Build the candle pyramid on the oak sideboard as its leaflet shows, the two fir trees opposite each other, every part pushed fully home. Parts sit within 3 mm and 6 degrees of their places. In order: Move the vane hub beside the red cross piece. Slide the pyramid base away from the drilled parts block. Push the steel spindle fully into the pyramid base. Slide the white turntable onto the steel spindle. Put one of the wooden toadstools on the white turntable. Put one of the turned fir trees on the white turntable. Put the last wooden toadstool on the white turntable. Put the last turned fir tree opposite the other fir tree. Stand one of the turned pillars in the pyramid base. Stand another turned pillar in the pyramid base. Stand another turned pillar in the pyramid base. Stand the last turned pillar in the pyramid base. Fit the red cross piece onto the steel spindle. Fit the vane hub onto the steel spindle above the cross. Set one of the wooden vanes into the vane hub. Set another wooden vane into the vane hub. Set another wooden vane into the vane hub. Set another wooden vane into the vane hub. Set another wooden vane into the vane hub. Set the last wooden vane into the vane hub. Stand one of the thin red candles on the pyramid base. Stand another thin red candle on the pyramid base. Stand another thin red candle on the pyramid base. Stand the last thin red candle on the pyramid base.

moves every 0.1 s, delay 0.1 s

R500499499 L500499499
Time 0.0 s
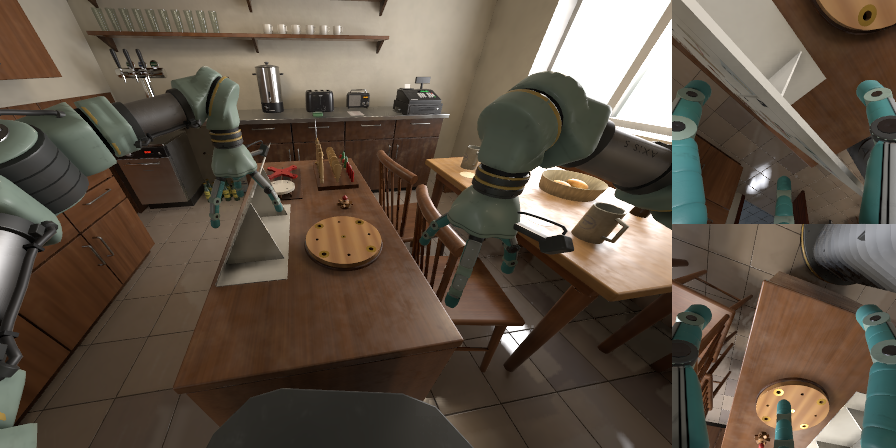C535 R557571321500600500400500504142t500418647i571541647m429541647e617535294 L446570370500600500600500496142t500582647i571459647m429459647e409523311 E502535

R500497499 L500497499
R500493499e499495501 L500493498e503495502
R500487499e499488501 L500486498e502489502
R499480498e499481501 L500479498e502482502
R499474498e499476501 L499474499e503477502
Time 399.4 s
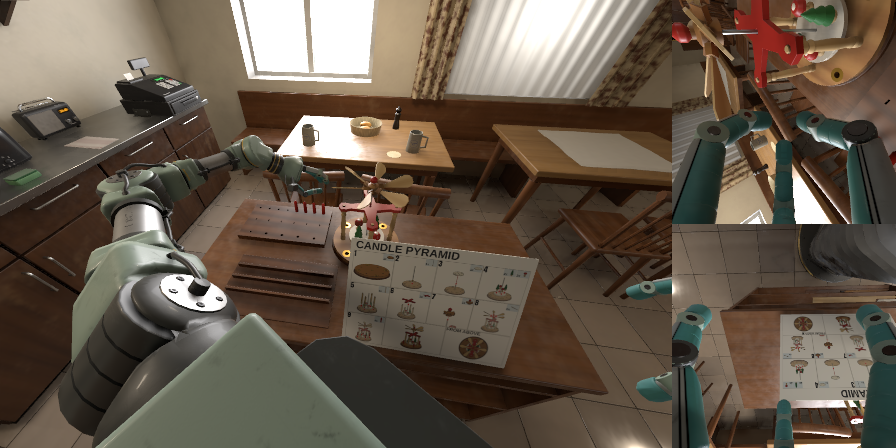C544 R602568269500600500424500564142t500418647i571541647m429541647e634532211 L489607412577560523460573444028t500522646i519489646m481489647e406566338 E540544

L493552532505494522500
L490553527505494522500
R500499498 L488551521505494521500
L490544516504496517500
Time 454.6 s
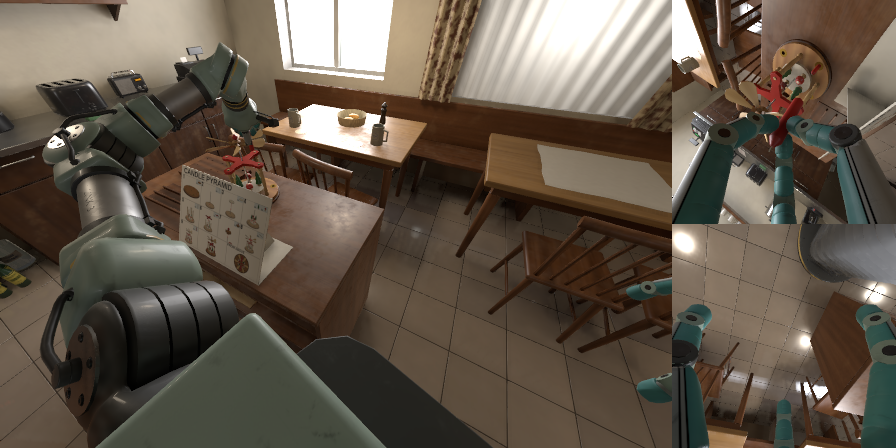C544 R602569269500600500424500564142t500418647i571541647m429541647e632532211 L435568422481579559524562425010t500512646i513493646m489494646e400543337 E540544

B509479506
B507485504
B504490503
B502495501
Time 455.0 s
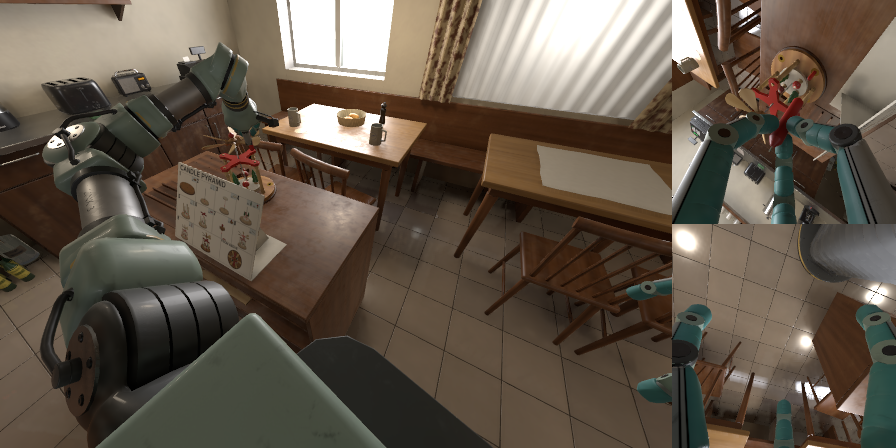C544 R602569269500600500423500564142t500418647i571541647m429541647e633532211 L435568422481579559524562425010t500512646i513493646m489494646e401544336 E540544

B502498501
Li487504494 B504499501
B508499503
B514499505
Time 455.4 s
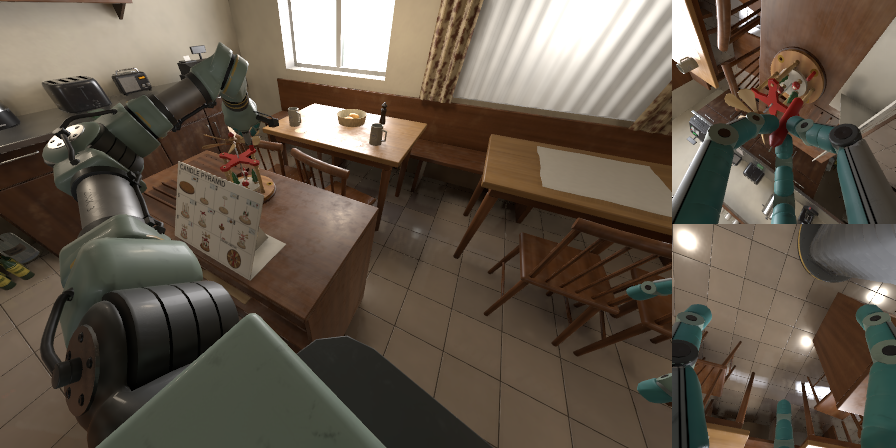C544 R602568269500600500424500564142t500418647i571541647m429541647e635532211 L435569422481579559524562425010t500512646i513493646m489494646e403544336 E540544

B519498507
B523498508
B527498510
B532497511
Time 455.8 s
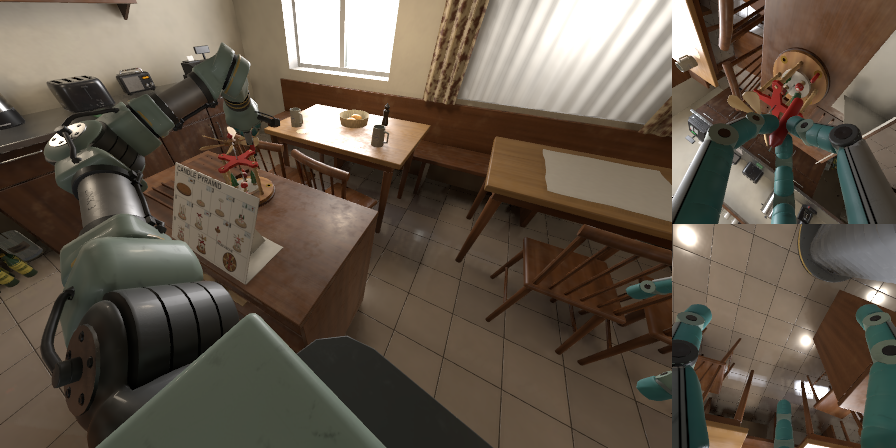C544 R602569269500600500424500564142t500418647i571541647m429541647e633533210 L436569423481579558524562425010t500512646i513493646m489494646e403543336 E540544

B536496513
B539496514
B542496515
B546496516
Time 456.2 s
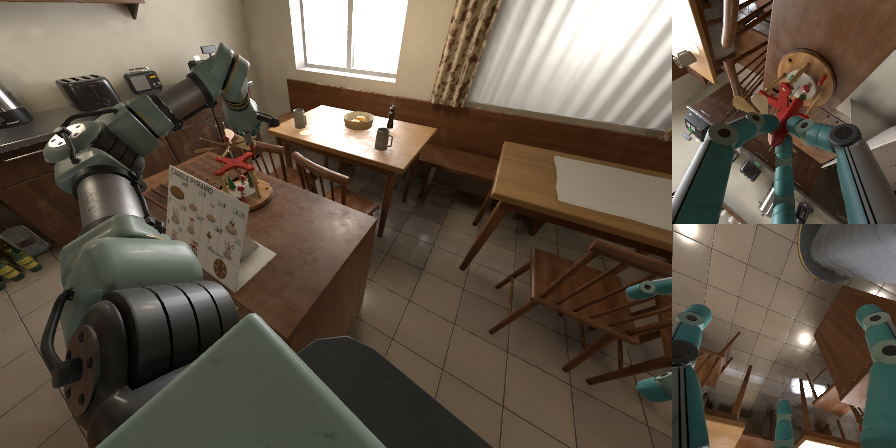C544 R602568269500600500423500564142t500418647i571541647m429541647e633532209 L435569422481579559524562425010t500512646i513493646m489494646e402543336 E540544

B549496518
B551496519
B553495519
L499498498i487503494 B556495519
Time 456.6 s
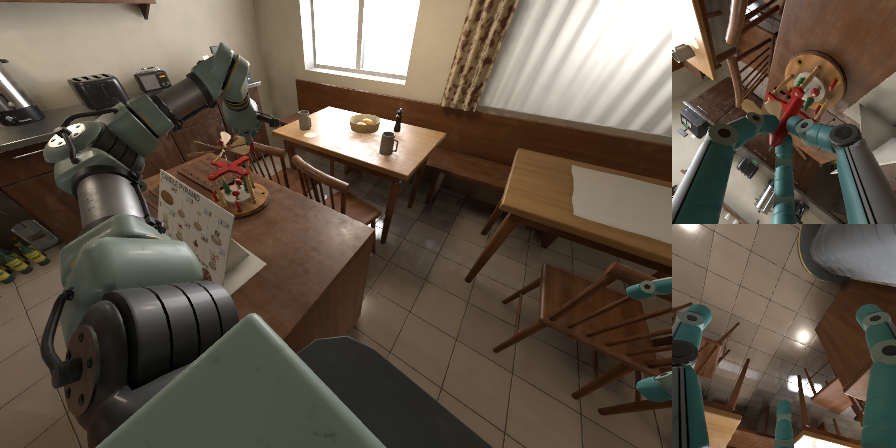C544 R602568269500600500424500564142t500418647i571541647m429541647e632532208 L435569422481579559524562425010t500512646i513493646m489494646e402543335 E540544

B557495520
Lt500497499 B558495521
B559494521
B560494522
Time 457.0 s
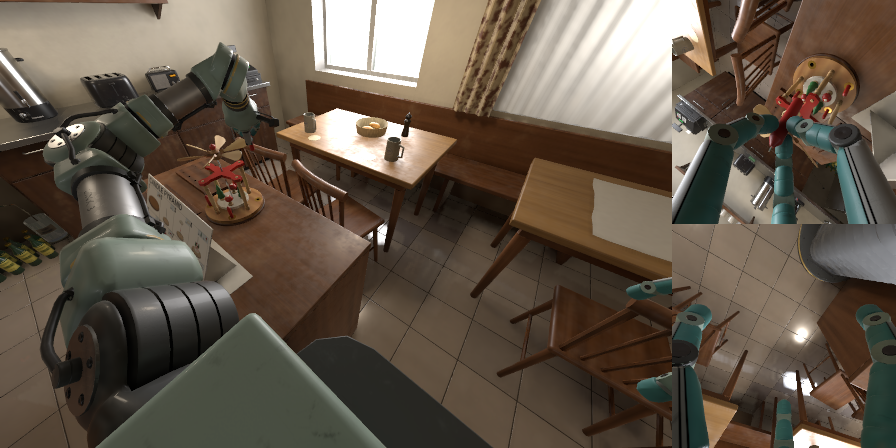C544 R602568269500600500424500564142t500418647i571541647m429541647e632532208 L435569422481579559524562425010t500512646i513493646m489494646e401543335 E540544

B560495522
B560495521
B559495521
B558495521
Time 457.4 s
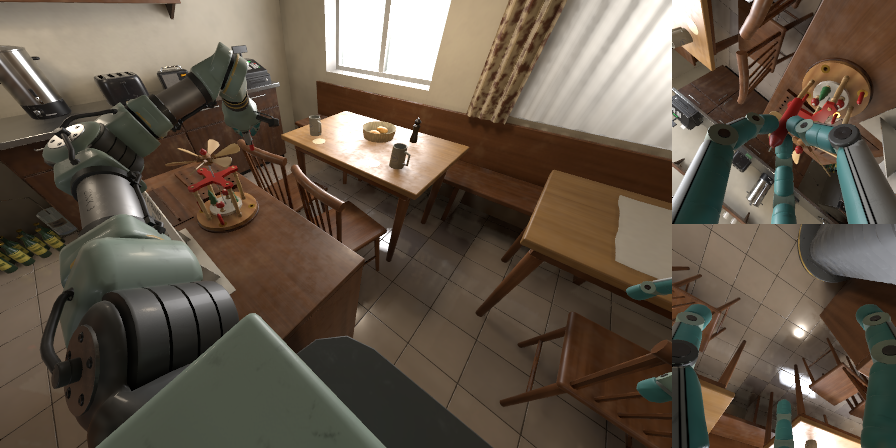C544 R602568269500600500424500564142t500418647i571541647m429541647e631532207 L435569422481579558524562425010t500512646i513493646m489494646e401543335 E540544

B557495520
B556495519
B553495519
B551495519
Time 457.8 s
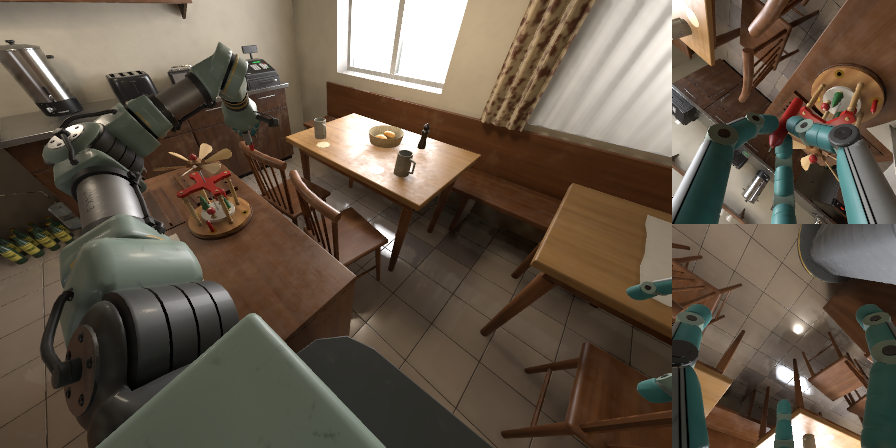C544 R602568269500600500424500564142t500418647i571541647m429541647e632532208 L435569422481579559524562425010t500512646i513493646m489494646e401543334 E540544

B548496517
B545496516
B541496515
B538496514
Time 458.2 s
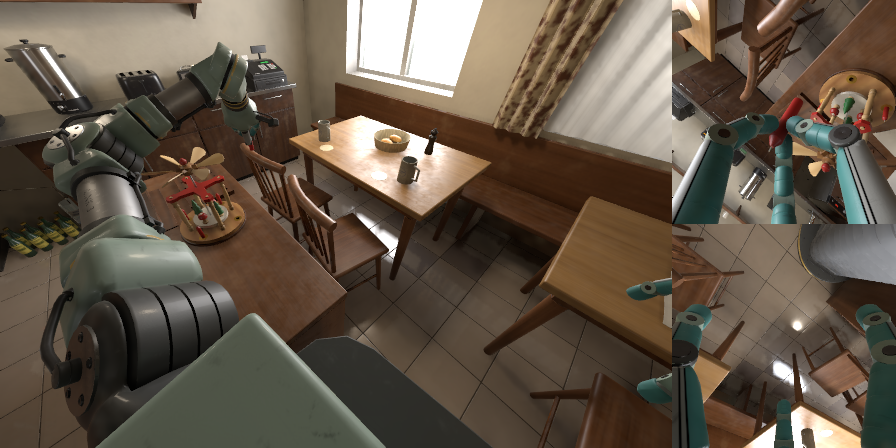C544 R602568269500600500424500564142t500418647i571541647m429541647e632532208 L435569422481579558524562425010t500512646i513493646m489494646e401543334 E540544

B535497512
B531497511
B526497510
B522498508
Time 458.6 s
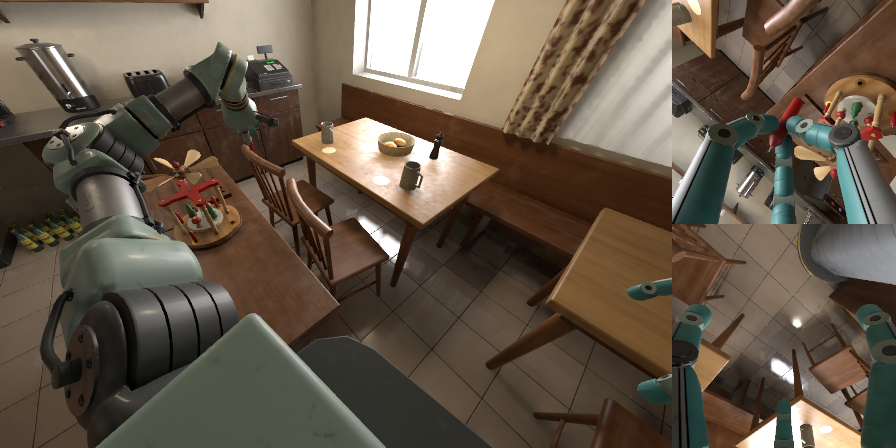C544 R602568268500600500424500564142t500418647i571541647m429541647e632532208 L435569422481579558524562425010t500512646i513493646m489494646e401544335 E540544

B518499506
B513499504
B508499503
hold
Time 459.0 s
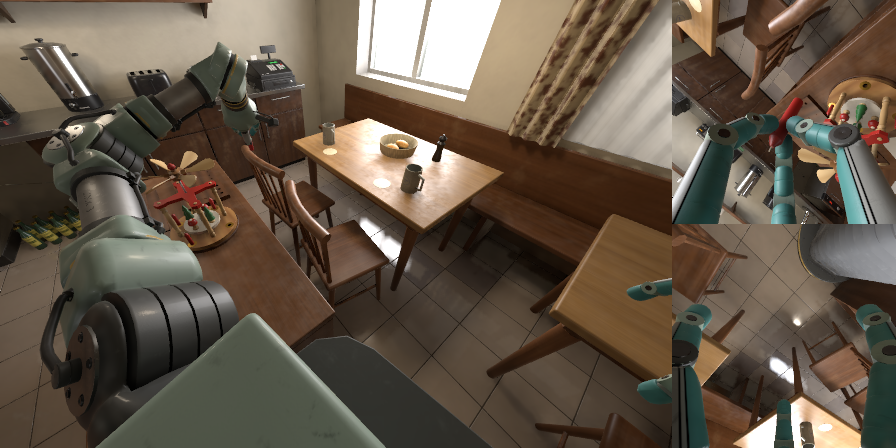C544 R602568268500600500424500564142t500418647i571541647m429541647e633532209 L435569422481579558524562425010t500512646i513493646m489494646e402544335 E540544

hold
hold
hold
hold
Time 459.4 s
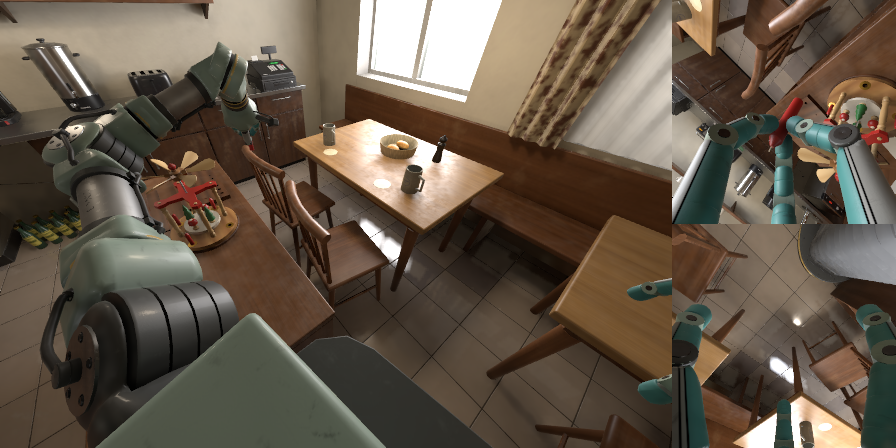C544 R602568269500600500424500564142t500418647i571541647m429541647e634532211 L435568422481579559524562425010t500512646i513493646m489494646e403544336 E540544

hold
L492503496499497499500
L482508492498494498500
L471517491497490497500
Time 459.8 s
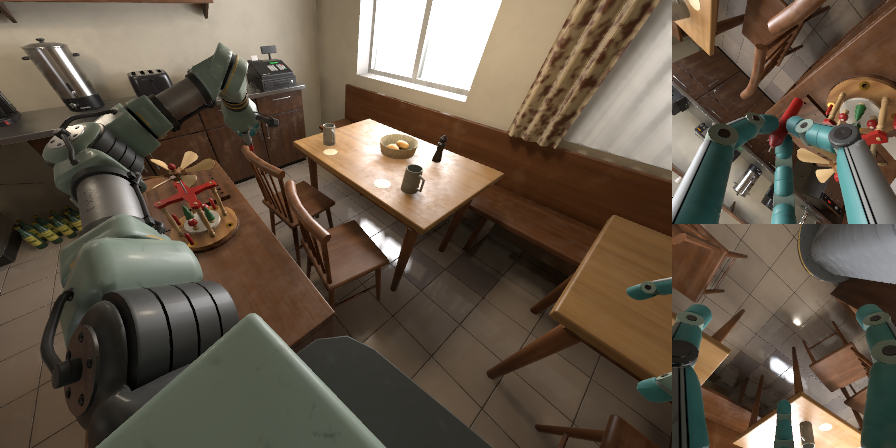C544 R602568269500600500424500564142t500418647i571541647m429541647e634532210 L433570422480579558526561425010t500512646i513493646m489494646e402544336 E540544

L467525492497488496500
L465535496496487496500
L467540499496487497500
L469544502497487497500
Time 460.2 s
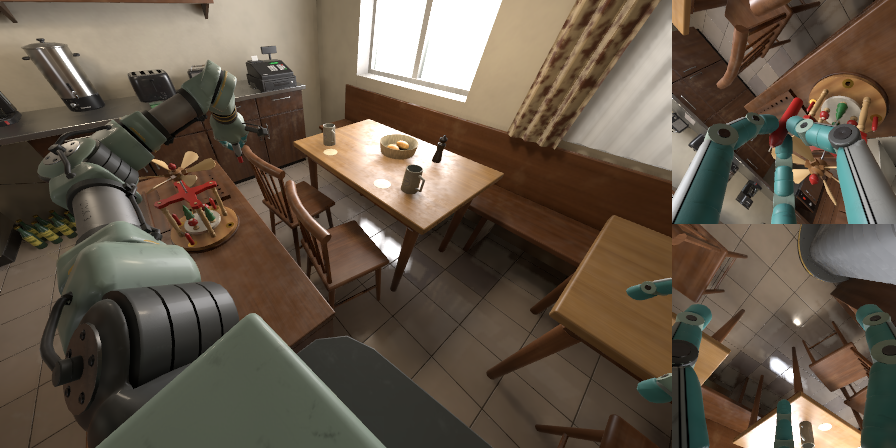C544 R602568269500600500424500564142t500418647i571541647m429541647e634532211 L422580420476583551539556427010t500512646i513493646m489494646e399549333 E540544

L472546503497488498500
L474548504497488498500
L475549504497489498500
L477549504498489498500
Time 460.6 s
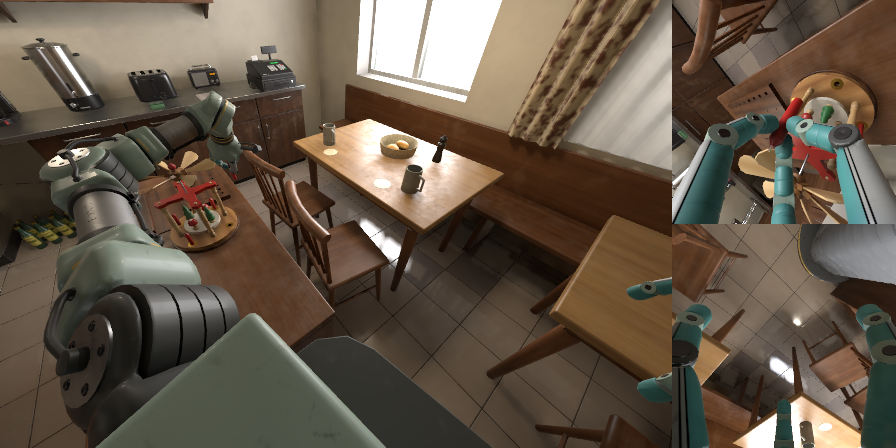C544 R602568269500600500424500564142t500418647i571541647m429541647e634532210 L412597422471586543551552432010t500512646i513493646m489494646e398552332 E540544

L477550504498489498500
L479550503498488498500
L479550502498487498500
L480550497498487498500
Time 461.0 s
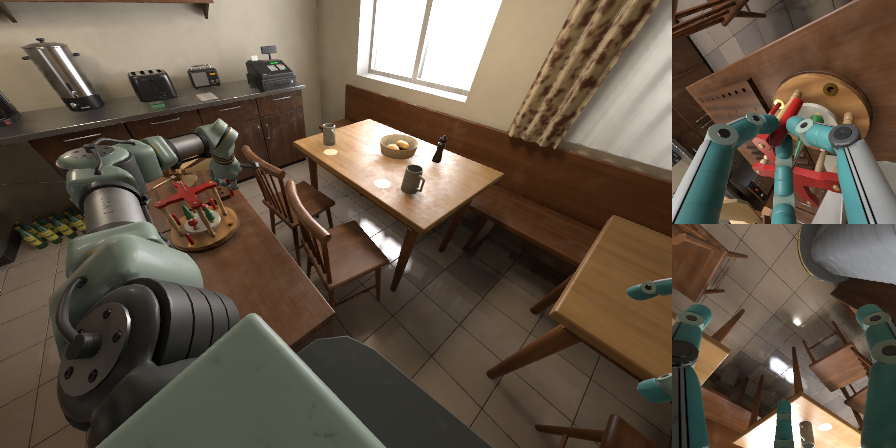C544 R602568269500600500424500564142t500418647i571541647m429541647e634532210 L404616423467587536562548438010t500512646i513493646m489494646e401552335 E540544

L481548493498486498500
L483544486498485499500
L485539480498484499500
Re500500501 L490532479498487499500e506513504
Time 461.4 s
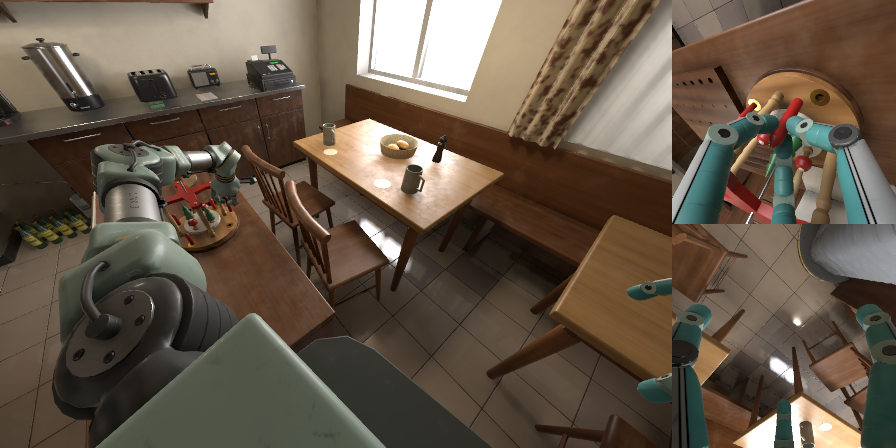C544 R602568269500600500424500564142t500418647i571541647m429541647e634532210 L397633421463589527573546449010t500512646i512493646m489494646e407553340 E540544

L494524482499490499500e503512501
L497514488
hold
hold
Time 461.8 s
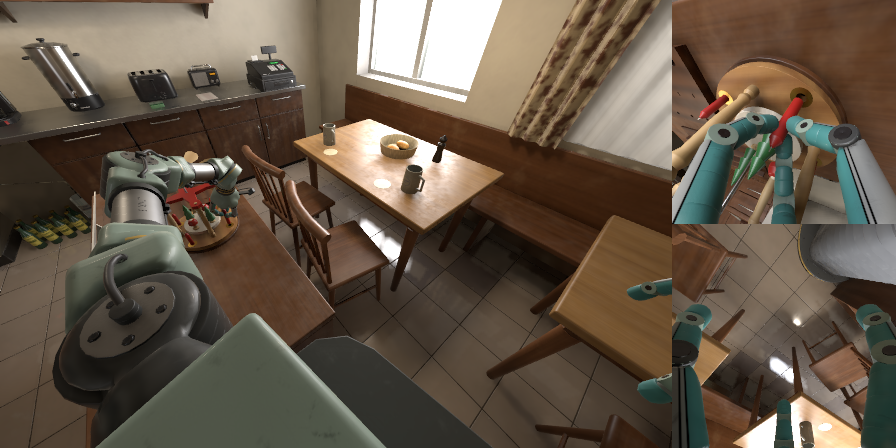C544 R602568269500600500424500564142t500418647i571541647m429541647e634532210 L394642416461590522579544457010t500512646i512493646m489494646e408557340 E540544

hold
L500499498
L499500498499500500500
L499503498
L500504498
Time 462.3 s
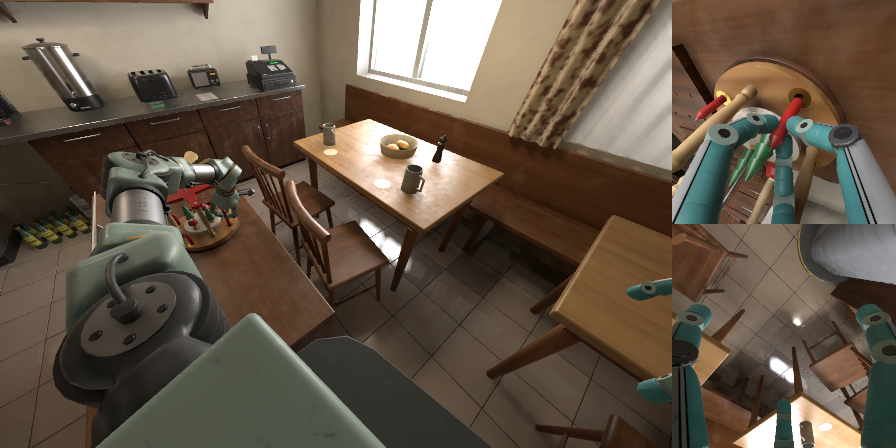C544 R602568269500600500424500564142t500418647i571541647m429541647e634532210 L394643415461590521579544457010t500512646i512493646m489494646e408557340 E540544

L500504498
L500503498
L500502498
L500502498i487504493
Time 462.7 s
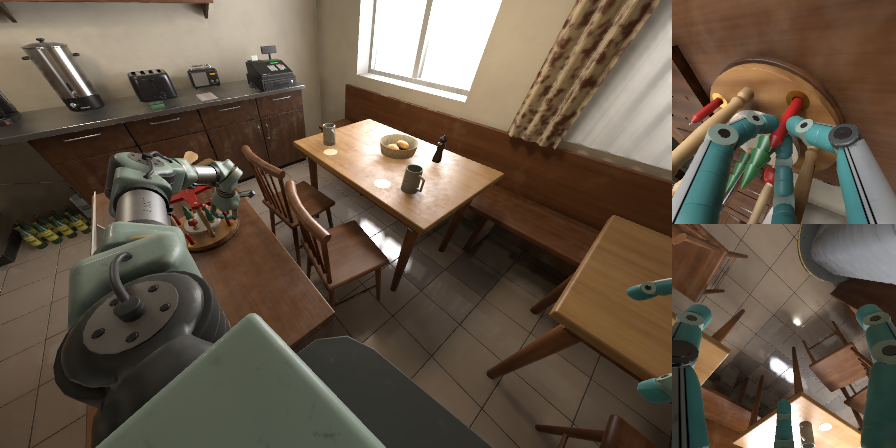C544 R602568269500600500424500564142t500418647i571541647m429541647e634532210 L394645415461590521579544457010t500512646i512492646m489494646e409558341 E540544

hold
hold
hold
L500499498501501500500i486504493m515504492
L499500498i485505493
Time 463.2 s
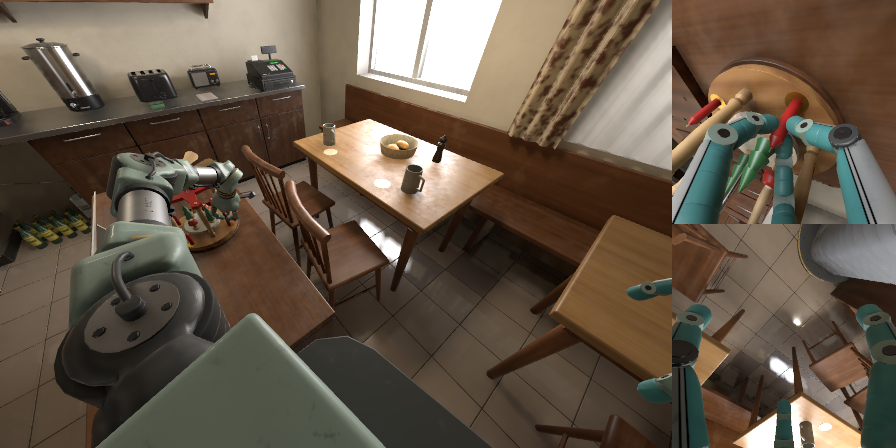C544 R602568269500600500424500564142t500418647i571541647m429541647e634532210 L394646415461590521579544457010t500512646i512492646m489494646e409559341 E540544

L499502498t501497498
L500504498i486504493
L500505498
L500505498
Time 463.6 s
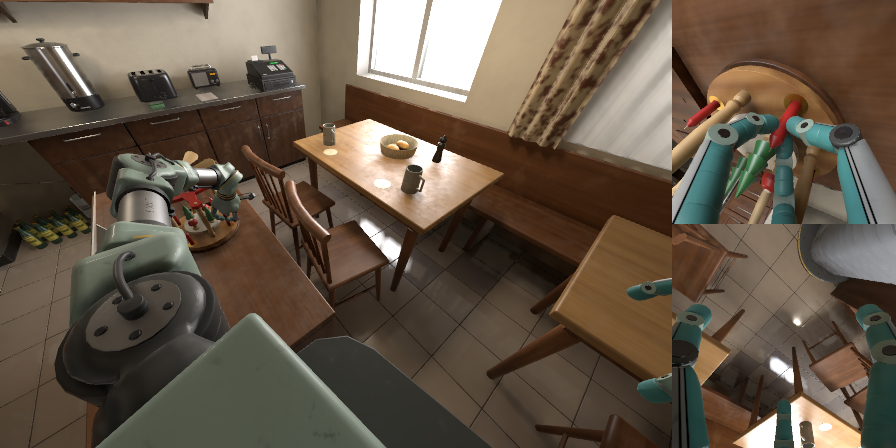C544 R602568269500600500424500564142t500418647i571541647m429541647e634532210 L394648415461590522578544456010t500512646i512492646m489494646e409559341 E540544

L500503498
L501502498
Li486505493
Lt500498499i489504495m512503494
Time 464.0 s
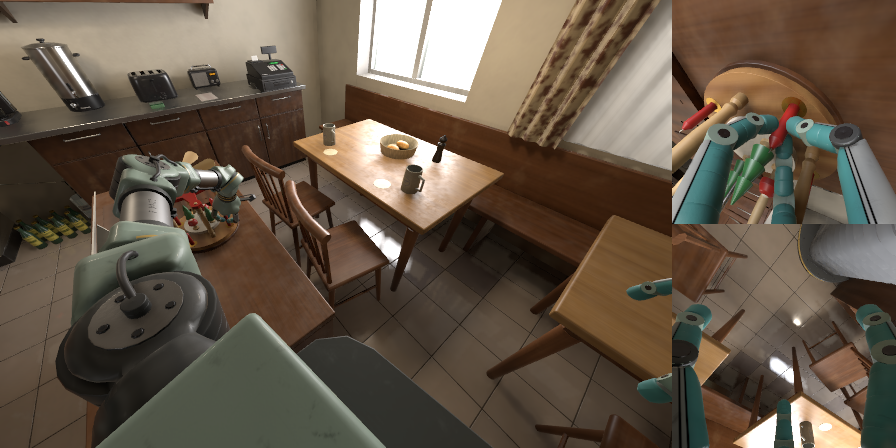C544 R602568269500600500424500564142t500418647i571541647m429541647e634532210 L394649415461590522578544457010t500511645i512492646m489494646e410560342 E540544

Lt500499500i496501499m504501499
Lt500501500i501500500m499500500
Lt500502500i502499500m498499500
Lt500504500i502499500m497498500
